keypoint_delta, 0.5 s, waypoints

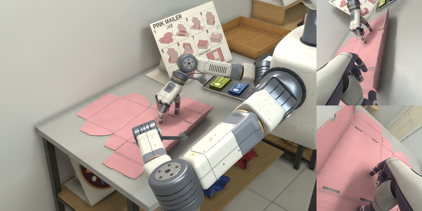R 39 951 1394, -2 100 1, -72 -1 -69, 51, tips 11 1 124, 13 91 125, 6 44 73, -10 41 65, -21 39 59. L -11 905 1105, 1 99 14, -6 14 -99, 29, tips 16 -17 107, 16 -77 108, 6 -44 75, -10 -40 66, -21 -39 60. Base. Camera 967, 0 54 84, 100 0 0

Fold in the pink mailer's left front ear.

R502526502508499502502501495t504500501i502502501m500500499r500500499l500500500 L498560525501500499501500499t501500501i500500500m500500500r500500500l501500499 B500500500
